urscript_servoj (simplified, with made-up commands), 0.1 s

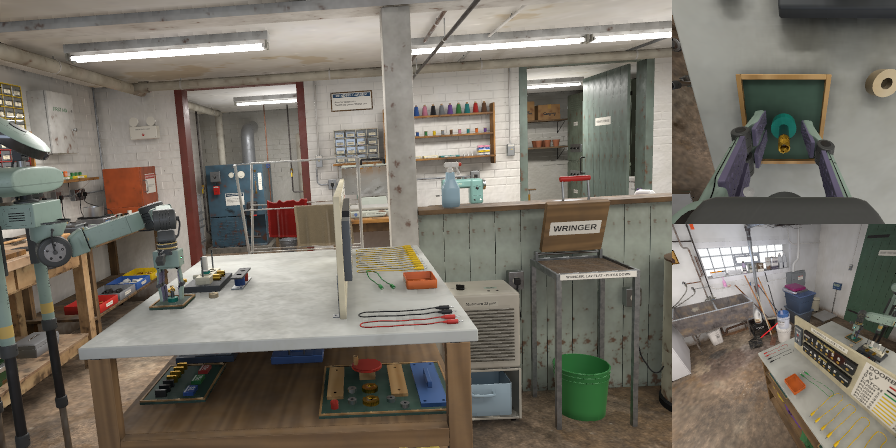R joints -30 104 85 103 76 91 21, 678 -194 893, 0 0 -100, 100 -9 0, 45. Torso joints 616. Base. Camera 1144 -1888 1316, 5 99 -13, 100 -6 -6
servoj([-0.5211, 1.8100, 1.4915, 1.8047, 1.3228, 1.5887, 0.3621])
rq_move(160)
set_torso([0.616])
set_base([0.000, 0.000, 0.0000])

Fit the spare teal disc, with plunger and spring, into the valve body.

rq_move(201)
